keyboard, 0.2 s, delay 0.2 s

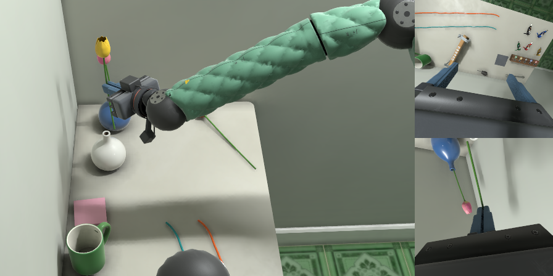R -183 996 1062, -67 34 66, -70 -1 -71, 2. L 10 848 354, 0 100 0, 7 0 -100, 110. Camera 1260, 3 74 68, 100 -4 0

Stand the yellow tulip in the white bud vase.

R> a2 f3 s1 x2
